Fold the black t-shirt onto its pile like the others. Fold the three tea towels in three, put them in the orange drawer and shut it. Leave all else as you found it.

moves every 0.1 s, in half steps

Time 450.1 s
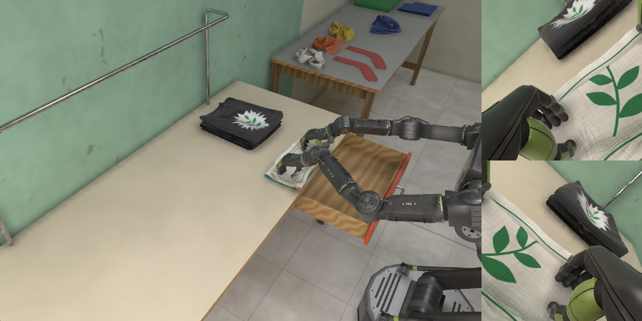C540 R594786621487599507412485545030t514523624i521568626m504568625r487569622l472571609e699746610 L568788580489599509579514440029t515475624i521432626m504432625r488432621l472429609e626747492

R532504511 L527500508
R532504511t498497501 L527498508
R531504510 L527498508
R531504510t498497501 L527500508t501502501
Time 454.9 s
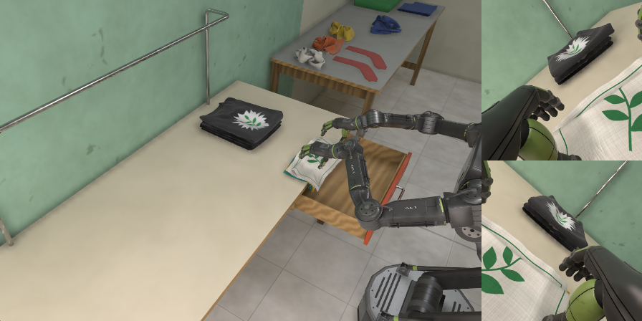C540 R619772627469594516417465543074t515503625i521592626m504591626r487590623l472592608e727750628 L592773585472594521575535443074t515498624i521408626m504409626r488411623l472408608e626750485

R533480480514500528500l500504499 L531480475517500525500l500497499
R536490478514500528500m500502500r500503499 L535490473519500526500
R541498474514500528500 L539498472520500525500r500499500
R544500471514500528500e555534495 L544502471520500525500
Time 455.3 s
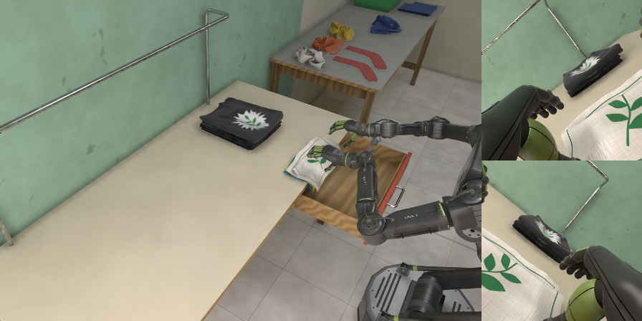C540 R627770623450583526427444538078t515500625i521593626m504594625r487594622l472595607e739756629 L600771579455582534566557450078t515500624i521407626m504406625r488406621l472405607e628758476

R550502468516500529500e557534491 L548504470520500525500
R551506467516500529500e559538484 L551508467517500525500
R553518466514500528500e562542476 L554520464517500525500
R554534467513502526500e561546469 L551536464519500523500
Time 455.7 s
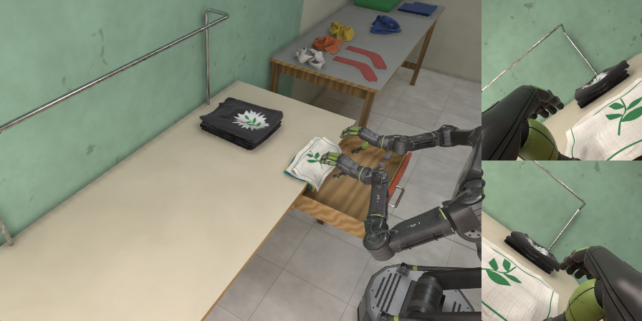C540 R638773616434567534441426531078t515501625i521593626m504594625r487594622l472595607e752765625 L611774573441567545553574459078t515500624i521407626m504406625r488406622l472405607e633767467

R544552474512502525500e555548463 L541554474517500522500e535542468
R526564481512500522500e541544462 L528564483515500519500e532536479
R513556491508500515500 L513556491509500513500
R506542495 L506542495
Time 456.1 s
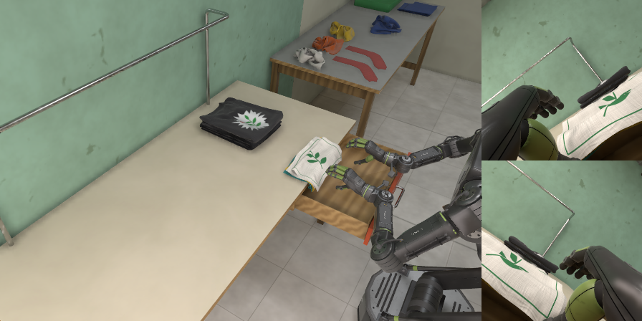C540 R643785612426555538451416526078t515500625i521593626m504594625r487594622l472595607e762774618 L616786570434555551544584467078t515500624i521407626m504406625r488406622l472405607e640775462

R501520499501500501500 L501520499501500501500
R501506499
hold
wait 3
R500496500
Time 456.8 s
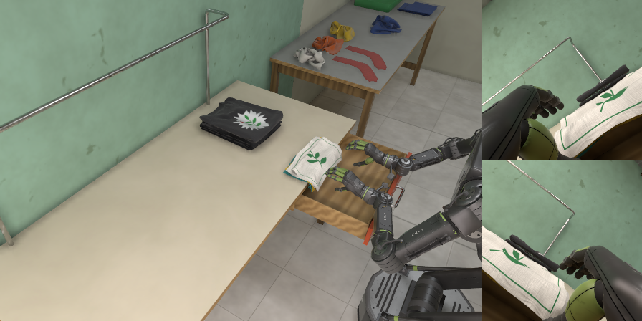C540 R643787613426555538451416525078t515500625i521593626m504594625r487594622l472595607e762775617 L616787570433555551543584467078t515500624i521407626m504406625r488406622l472405607e641776461

hold
R500496500
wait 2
R492506494t500493500i500507500m500507500r500507500l500505498 L496506501t500506500i500494500m500494500r500494500l500495498
R482516492t500487499i500513499m500513500r500513500l500509495 L490516507t500513499i500488499m500487500r500491500l500492496
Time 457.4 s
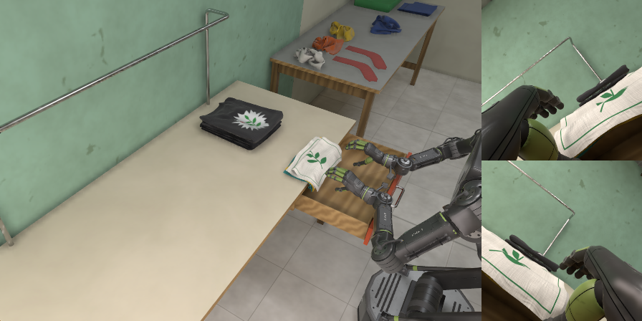C540 R642787612426555538451416525081t515499625i521595626m504595626r487595622l472596607e761775616 L615788570433555551543584467081t515501624i521405626m504405626r487405622l472404607e642776462

R479524498 L485524508r500492500l500492496
R478526506 L483526511i500494499r500493500l500494497
R475524514l500502499 L475524514r500495500
R469516520 L468516518e493494522
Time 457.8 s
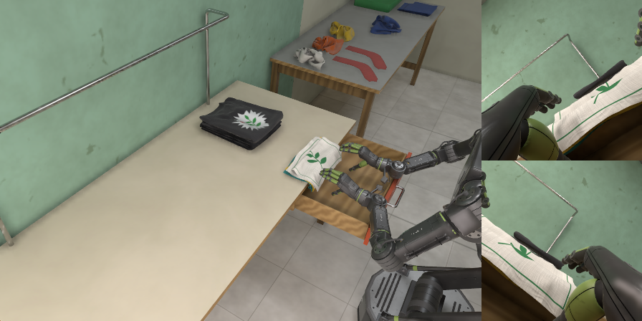C540 R637793614426555538451416525096t515488623i521606624m504606625r487606622l472604602e757778614 L611794573433555551543584467096t515512623i521395624m504394625r487394622l472396603e642777464

R464510522 L464510522e490490525
R459504524 L461504525e492492527
R459500524 L459500524e492492527
R461498525 L459496524e492490527
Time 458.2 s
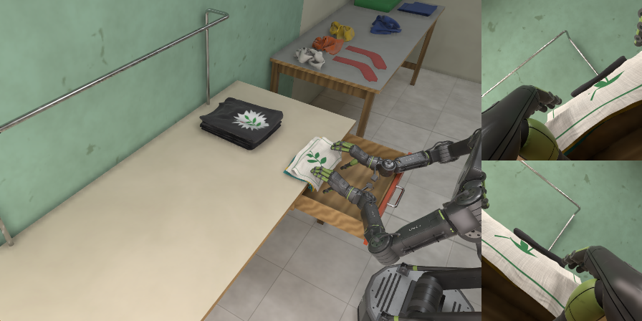C540 R628795619426555538451416525096t515488623i521606624m504606625r487606622l472604602e750778613 L602796578433555551543584467096t515513623i521396625m504394625r487393622l472396602e640775470

R462498524 L461496522e493490528
R465496521 L464496522e493490528
R469496520 L469498520
R474496516501500501500 L475494517
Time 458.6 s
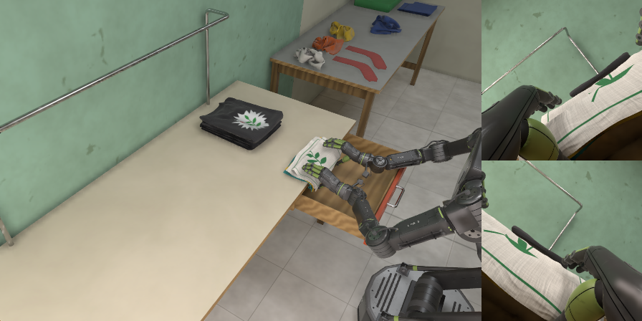C540 R620794625426555538451416525096t515488623i521606624m504606625r487606622l472604602e742778613 L594796584433555551543584467096t515513623i521396625m504394625r487393622l472396602e639773476

R481494509 L483492511
R487490506 L488492505
L496492501
R500496500
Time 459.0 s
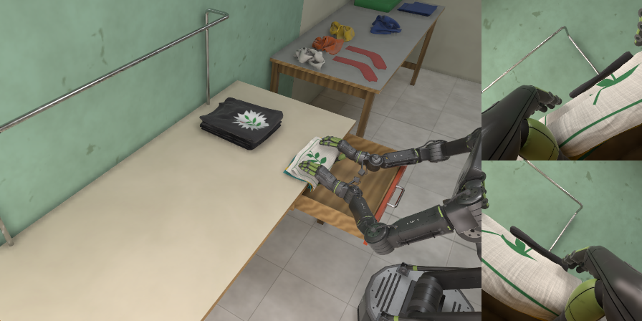C540 R616793627425554538452416525096t515488623i521606624m504606625r487606622l472604602e740777612 L591795586433555551543584467096t515513623i521396625m504394625r487393622l472396602e638772478

L501498499
hold
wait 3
R503500497
hold
